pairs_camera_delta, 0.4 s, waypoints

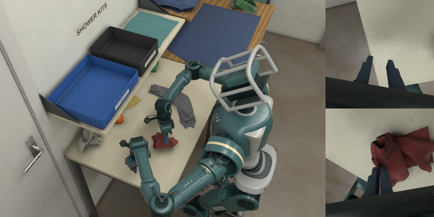R 18 164 1715, 9 85 52, -21 -49 85, 5. L -113 274 1568, -5 61 79, 76 -49 42, 30. Base. Camera 2255, -1 -65 -76

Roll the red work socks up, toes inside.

R: position x=-10 y=-26 z=+16 rotation rx=-15.5 ry=+0.1 rz=-5.9 grip=+1 | L: position x=-1 y=+1 z=-1 rotation rx=+0.1 ry=+0.0 rz=+0.0 | base forward=+0 left=+0 turn_left=+0.0
